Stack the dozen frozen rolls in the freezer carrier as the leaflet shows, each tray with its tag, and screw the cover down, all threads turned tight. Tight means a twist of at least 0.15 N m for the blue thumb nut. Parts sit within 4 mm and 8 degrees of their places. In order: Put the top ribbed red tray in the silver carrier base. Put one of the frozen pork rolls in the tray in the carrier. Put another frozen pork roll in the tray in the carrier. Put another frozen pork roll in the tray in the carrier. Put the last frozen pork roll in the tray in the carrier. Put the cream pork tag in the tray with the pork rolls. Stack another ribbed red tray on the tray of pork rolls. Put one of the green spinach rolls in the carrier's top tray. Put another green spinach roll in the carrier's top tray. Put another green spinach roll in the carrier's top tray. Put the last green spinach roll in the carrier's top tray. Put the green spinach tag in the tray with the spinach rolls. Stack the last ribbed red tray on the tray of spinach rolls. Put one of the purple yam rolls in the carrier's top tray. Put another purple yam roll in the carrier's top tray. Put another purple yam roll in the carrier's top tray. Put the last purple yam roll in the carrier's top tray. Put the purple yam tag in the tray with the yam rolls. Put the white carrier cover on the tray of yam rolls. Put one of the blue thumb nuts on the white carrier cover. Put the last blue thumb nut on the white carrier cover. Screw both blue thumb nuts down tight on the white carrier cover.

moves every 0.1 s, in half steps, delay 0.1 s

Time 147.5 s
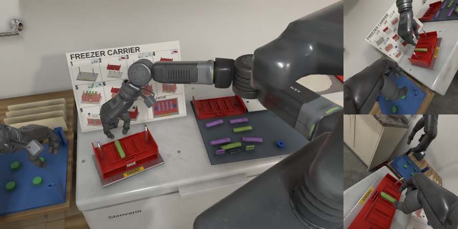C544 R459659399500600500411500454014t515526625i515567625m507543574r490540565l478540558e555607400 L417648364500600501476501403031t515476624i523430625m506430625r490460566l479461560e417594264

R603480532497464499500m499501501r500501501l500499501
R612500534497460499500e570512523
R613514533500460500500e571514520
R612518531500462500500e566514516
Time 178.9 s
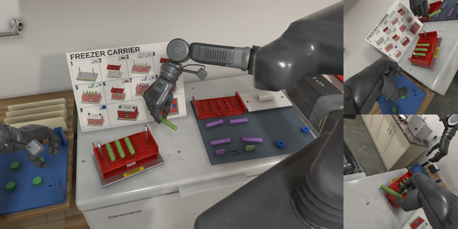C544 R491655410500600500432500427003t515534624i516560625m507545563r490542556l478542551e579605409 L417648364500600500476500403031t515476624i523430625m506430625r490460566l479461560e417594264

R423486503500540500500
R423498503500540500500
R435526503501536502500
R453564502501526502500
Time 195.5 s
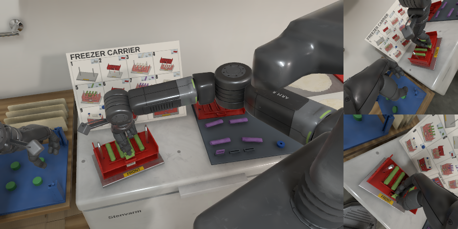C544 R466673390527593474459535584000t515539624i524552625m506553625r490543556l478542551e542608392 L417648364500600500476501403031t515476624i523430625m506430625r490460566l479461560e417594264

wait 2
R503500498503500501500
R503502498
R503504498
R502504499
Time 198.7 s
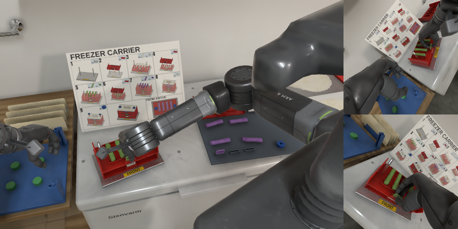C544 R467676388498600503457496590010t515534624i524559625m506559625r490542557l478541552e550614397 L417648364500600500476501403031t515476624i523430625m506430625r490460566l479461560e417594264

Rl500500502
R502496499
R503490498
R504484499r500500501
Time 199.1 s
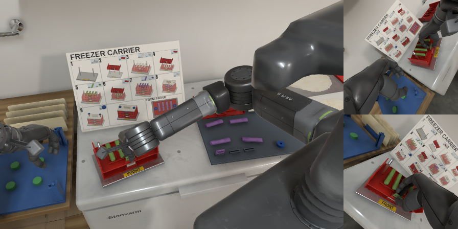C544 R467676388498600503457496590011t515534624i524560625m506560625r490541561l478540555e550614397 L417648364500600500476501403031t515476624i523430625m506430625r490460566l479461560e417594264

R504470499r500500502l500500502
R503460501t500499500r500499503l501499503
R502464499r500499503e497476502
Rr500499503l501499502
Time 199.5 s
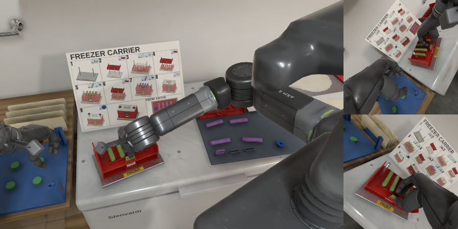C544 R467670388498600503457496590011t515534624i524560625m506560625r490541563l478539558e550612397 L417648364500600500476501403031t515476624i523430625m506430625r490460566l479461560e417594264

hold
Rl500500501
hold
Ri500502501
Rt499492502i499511503m500495495
Rt499477503i499527503m499484480
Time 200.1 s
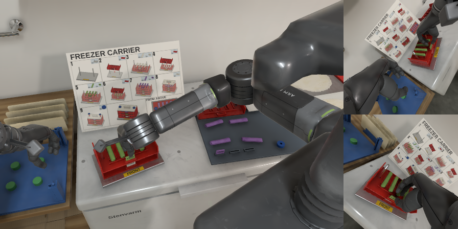C544 R467669387498600503457496590012t515533624i524560625m506560625r490540566l479539559e550610397 L417648364500600500476501403031t515476624i523430625m506430625r490460566l479461560e417594264

Rt500465501i496537500m500484463
Rt501464498i494534496m500490457
Rt501474496i493521495m501498473
Rm501499488
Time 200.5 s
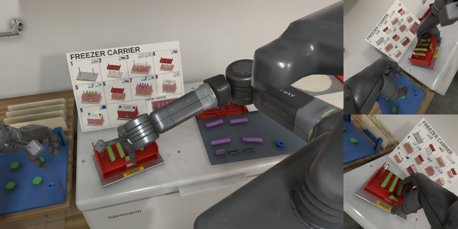C544 R467669387498600503457496590053t515501626i521597627m505542589r490540566l479539559e550610397 L417648364500600500476501403031t515476624i523430625m506430625r490460566l479461560e417594264

Ri497503499m500500495
Rm500501496
R506488501t500505501i499496501
R509468506500498500500t500511501i500490501
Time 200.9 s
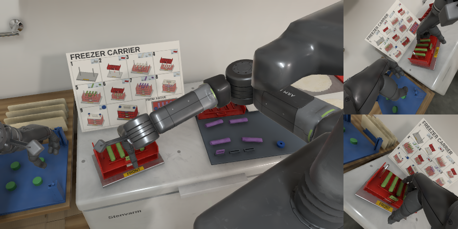C544 R467669387498600503457496590071t515488623i515605624m506543575r490540566l479539559e550610397 L417648364500600500476501403031t515476624i523430625m506430625r490460566l479461560e417594264

R520452516498492501500t500512501i500486501
R537452533498484501500t500511499i500486495
R556464547500478500500t500510494i500487488
R567478561500472500500t500512487i501487483e593478539
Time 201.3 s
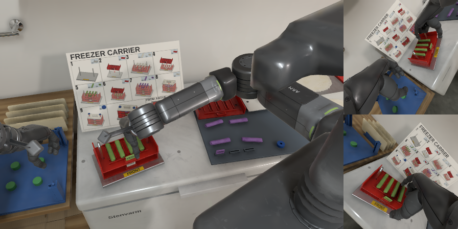C544 R470662390498600503452497588052t515501624i515590624m506544574r490540566l479539559e556606401 L417648364500600501476501403031t515476624i523430625m506430625r490460566l479461560e417594264

R571492563499470498500t500512484i501489487e603484535
R573504566499468498500t500510487i501490493e608492529
R574510564499468498500t501511493i501490499e610502520
R572512565498468501500t501510497i501488500e607500513
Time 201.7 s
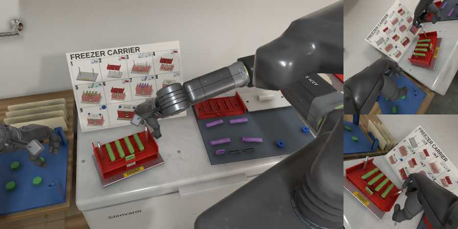C544 R484660403498600502435497576029t516515609i516575608m506544574r490540566l479539559e576603408 L418648364500600500476500403031t515476624i523430625m506430625r490460566l479461560e417594264

R572514565498468501500t502511499i501495500
R573518566500468500500t501508500i501495500
R574518564500468500500
R574518564500468500500t500501500i500499500
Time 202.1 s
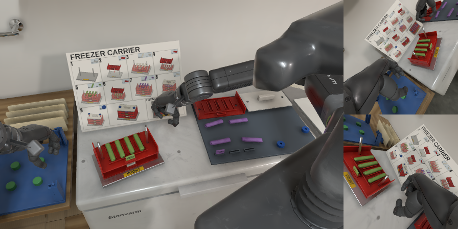C544 R497664416498600501420498560012t517528606i518566608m506544574r490540566l479539559e596603410 L418648364500600500476501403031t515476624i523430625m506430625r490460566l479461560e417594264

R572516565499468498500t499497499i500496498m500500499
R572516565499470498500t500499500i500499500m501500500e555490489
R572516565500468500500i500499500m501500500
R572516565500468500500t500504499i500498499m500500499r500500499l500500499
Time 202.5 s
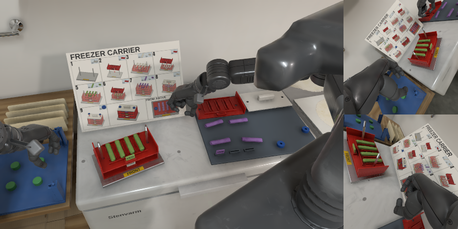C544 R512667429499600500409499542010t517528606i518562607m506544574r490540566l479539559e611603408 L418648364500600500476501403031t515476624i523430625m506430625r490460566l479461560e417594264

R572516565500468500500t500503500i500500501m499500501r500500501l501500500
R572516565500468500500t500502499i500498499m499500500r499500500
R572518565500466500500t500500501i500501501m500500501r500500501l500500501
R571518563502466499500t500500501
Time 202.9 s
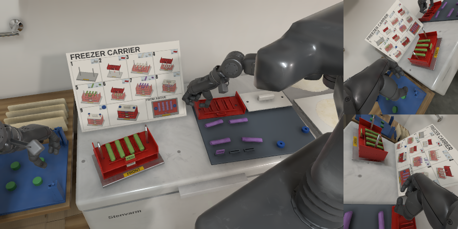C544 R526671442499600500402499522007t517531606i518562608m506543574r490540566l479539559e618605405 L418648364500600500476501403031t515476624i523430625m506430625r490460566l479461560e417594264

R570520562502468499500t500500501
R570522562502468499500
R567524561499468498500
R562528557501470497500e452520511
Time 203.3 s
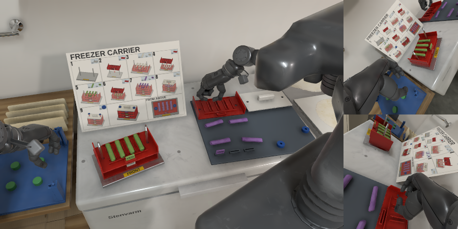C544 R540675455499600500400499500007t517531607i518563608m506543574r490540566l478539560e618611405 L418648364500600500476500403031t515476624i523430625m506430625r490460566l479461560e417594264

R549534544502476499500e449518510
R531542525502486499500
R514540507
R504526499
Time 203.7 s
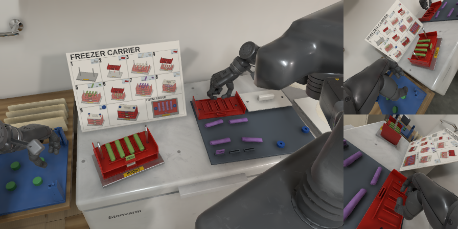C544 R550682464500600499401499484007t517531607i518563608m506543574r490540566l478539560e609616406 L418648364500600500476500403031t515476624i523430625m506430625r490460566l479461560e417594264

hold
hold
hold
hold
hold
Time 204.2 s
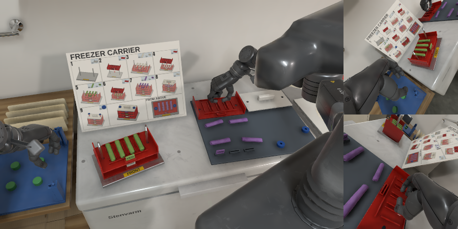C544 R550686464500600500401500483007t517531607i518563608m506543574r490540566l478539560e607617406 L418648364500600500476500403031t515476624i523430625m506430625r490460566l479461560e417594264

hold
R499496498
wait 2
R501498497
hold
R501504497
R503518498
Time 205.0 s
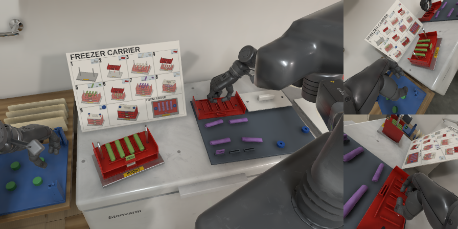C544 R550686464500600500401500483007t517531607i518563608m506543574r490540566l478539560e607617406 L418648364500600500476500403031t515476624i523430625m506430625r490460566l479461560e417594264

R502528496
R502528499
R500520500
R501516497
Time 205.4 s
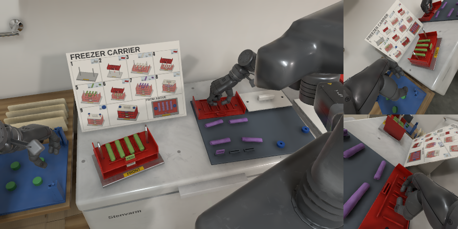C544 R550690464500600500401500483007t517531607i518563608m506543574r490540566l478539560e606620406 L418648364500600500476500403031t515476624i523430625m506430625r490460566l479461560e417594264

R501512497
R502506499
hold
hold
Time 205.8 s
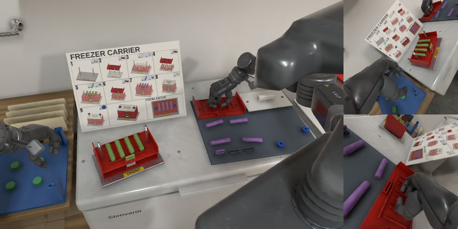C544 R550693464500600500401500483007t517531606i518563608m506543574r490540566l478539560e604621406 L418648364500600500476501403031t515476624i523430625m506430625r490460566l479461560e417594264

Rt500504500i500496500
Rt500505500i500495500
hold
R503502498t500501500i501495500
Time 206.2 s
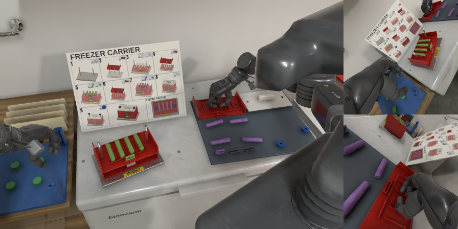C544 R550693464500600500401500483003t517534607i518560608m506543574r490540566l478539560e604621406 L418648364500600500476500403031t515476624i523430625m506430625r490460566l479461560e417594264

Rt500498499i500499499
Rt501501498i501497498m500500499r500500499l501500499
Rt501504497i501495497m500500497r500500497l501500497
hold
Rt500505498i501494498m500500497r500500497
Rm500500497r500500497l501500497
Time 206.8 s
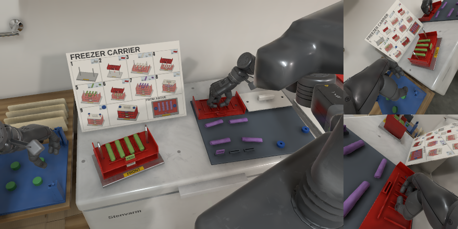C544 R549693464500600500401500483003t518534606i518559608m506544572r490540564l479539557e604621406 L418648364500600500476500403031t515476624i523430625m506430625r490460566l479461560e417594264

Ri501494497m500500497
Rm500500497r500500497
Rm500500497r500500497l500500498
hold
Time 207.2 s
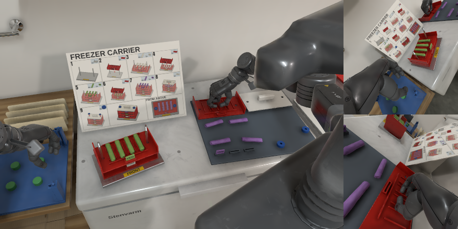C544 R549693464500600500401500483003t518534606i518559608m506544568r490540561l480539555e604621406 L418648364500600500476500403031t515476624i523430625m506430625r490460566l479461560e417594264

Rm500500497r500501497l500501498
hold
R505484497
R505458497m500501498r499501499l500501499
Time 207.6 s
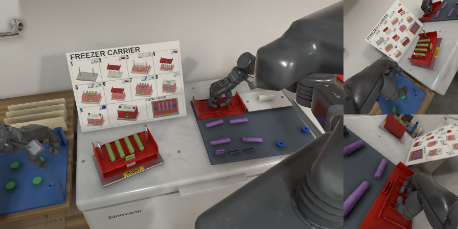C544 R549693464500600500401500483003t518534606i518559608m507544565r491541557l479540552e604621406 L418648364500600500476500403031t515476624i523430625m506430625r490460566l479461560e417594264

R502422499
R498400497e527448508
R479396483500496500500r500501499l500501499
R458410466
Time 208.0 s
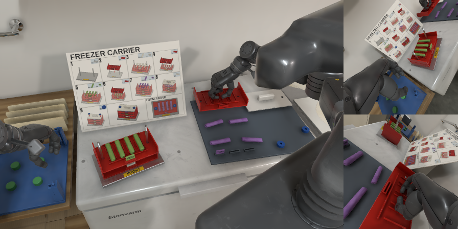C544 R550678464500600500401500483003t518534606i518559608m506545563r490541557l479541552e610615406 L418648364500600500476500403031t515476624i523430625m506430625r490460566l479461560e417594264

R434432448500494500500
R424450440500492500500
R416466436500492500500e483484507
R413474435498492501500e476482507
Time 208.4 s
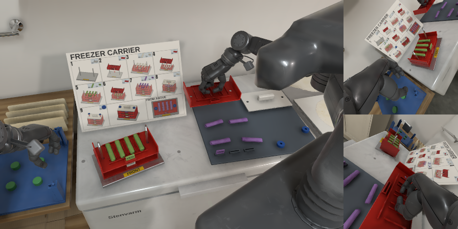C544 R536666454500600500402500478003t518534606i518559608m506545563r490542556l478542551e612609407 L418648364500600500476500403031t515476624i523430625m506430625r490460566l479461560e417594264

R413478431498492501500
R414480432501492502500
R414482432501492502500
R414482432500492500500
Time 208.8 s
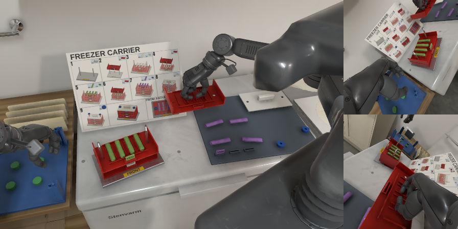C544 R519662441500600500404500473003t518534606i518559608m506545563r490542556l478542551e606606408 L418648364500600500476500403031t515476624i523430625m506430625r490460566l479461560e417594264

R414482432498492501500e442490507
R414482432499492503500e441486506
R414482432501492502500
R414482432500492500500
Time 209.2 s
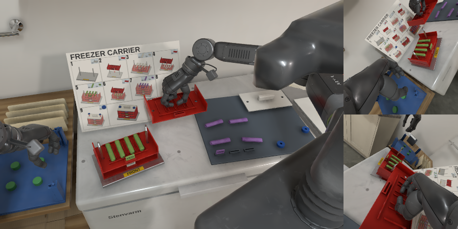C544 R501659428500600500405500468003t518534606i518559608m506545563r490542556l478542551e596604409 L418648364500600500476500403031t515476624i523430625m506430625r490460566l479461560e417594264

R415482434500492500500
R415482434498492501500
R415482434501492502500e421490490
R414484432501492502500e418488485
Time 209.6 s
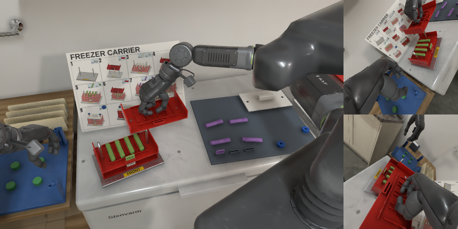C544 R484657415500600499407500463003t518534606i518559608m506545563r490542556l478542551e582603409 L417648364500600500476500403031t515476624i523430625m506430625r490460566l479461560e417594264

R416488431501492502500e417490481
R417496433500492500500e416500475
R433510446500492500500e430508475
R453522462
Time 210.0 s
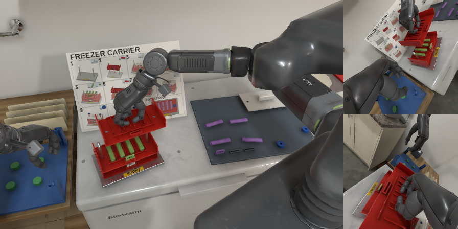C544 R466655402501600500410500457003t518534606i518559608m506545563r490542556l478542551e566602405 L417648364500600500476500403031t515476624i523430625m506430625r490460566l479461560e417594264

R477520479
hold
R502498499
hold
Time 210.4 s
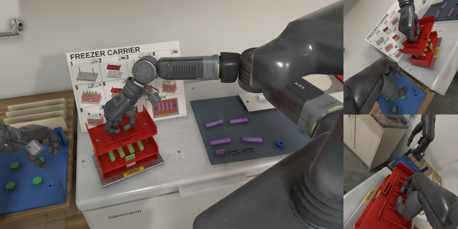C544 R461659398500600499410500456003t518534606i518559608m506545563r490542556l478542551e559604403 L417648364500600500476500403031t515476624i523430625m506430625r490460566l479461560e417594264

hold
R502498499498498501500
R503502501494498499500
R503506501492500496500
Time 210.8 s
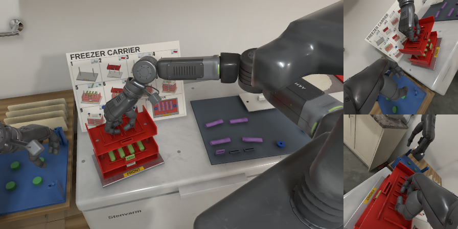C544 R461659398500600499410499455003t518534606i518559608m506545563r490542556l478542551e559604402 L417648364500600501476501403031t515476624i523430625m506430625r490460566l479461560e417594264

R503508501
R503508501
R504508499500500500500
R503508498
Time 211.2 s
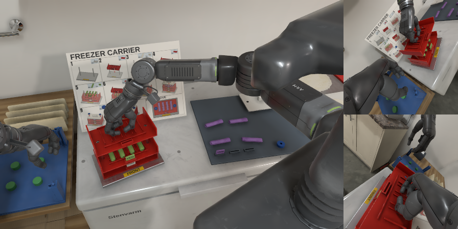C544 R461661398502600496410500456003t518534606i518559608m506545563r490542556l478542551e557606402 L417648364500600500476501403031t515476624i523430625m506430625r490460566l479461560e417594264

R503506498
R503506501
hold
hold
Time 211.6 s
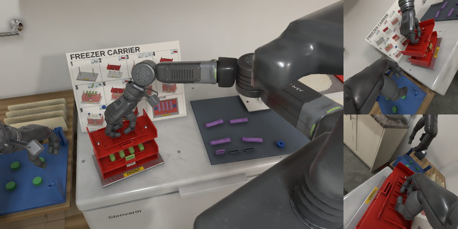C544 R461663398502600496410500456003t518534606i518559608m506545563r490542556l478542551e557607402 L417648364500600500476501403031t515476624i523430625m506430625r490460566l479461560e417594264

hold
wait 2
R504496499
R506496498
hold
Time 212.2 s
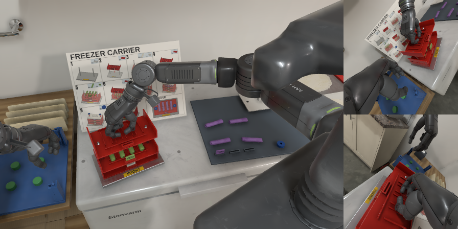C544 R461663398502600496410500456003t518534606i518559608m506545563r490542556l478542551e557607402 L417648364500600500476501403031t515476624i523430625m506430625r490460566l479461560e417594264

hold
hold
R503514501499500498500
R501530502
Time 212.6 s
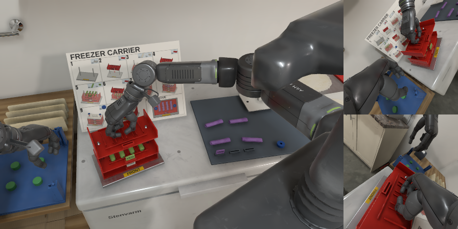C544 R462663398502600496410500456003t518534606i518559608m506545563r490542556l478542551e557607402 L417648364500600500476501403031t515476624i523430625m506430625r490460566l479461560e417594264

R502544499
R502542499500500500500
R503534498e491514494
R503522501i501496498r500501500
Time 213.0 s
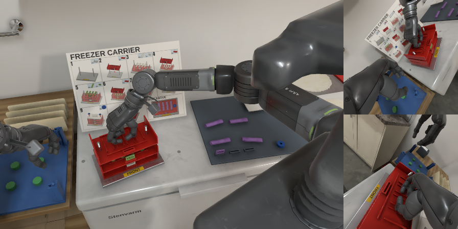C544 R462672398503600495410501456003t518534606i518559608m506545563r490542556l478542551e556612400 L417648364500600500476501403031t515476624i523430625m506430625r490460566l479461560e417594264

R503508501t500501499i500499499
Rt500499500i500501500r500499500
Rt500498500i500502500r500499500
Rt500497501i500502500
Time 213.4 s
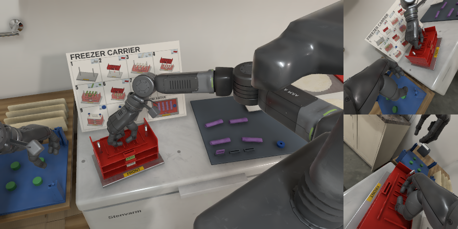C544 R461674398503600495410501456004t517533606i518559608m506545563r490542556l478542551e555613400 L417648364500600500476501403031t515476624i523430625m506430625r490460566l479461560e417594264

Rt500497500i499504500m500499504r500499502l500499501
Ri499504500m500500506r500499506l501498505
Rm500500506r500499505l500499504
Rm500500506l500499503
